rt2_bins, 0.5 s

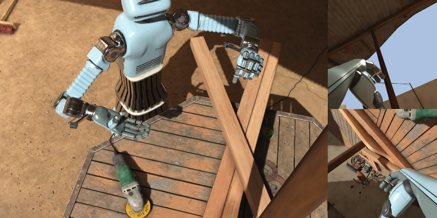R 533 -298 1173, 48 54 69, 54 44 -72, 103, tips 16 30 126, 25 148 127, 6 149 127, -11 149 122, -28 152 106. L 609 94 1266, 49 -74 -46, -42 26 -87, 102, tips 16 -30 126, 25 -148 127, 6 -148 127, -11 -149 122, -28 -152 106. Camera 1103 -546 2201, -46 30 -83, 53 85 1

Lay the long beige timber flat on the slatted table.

0 147 151 131 187 147 140 13 128 128 128 128 128 128 128 128 128 128 128 128 128 128 128 112 136 100 168 115 101 14 128 128 128 128 128 128 128 128 128 128 128 128 128 128 128
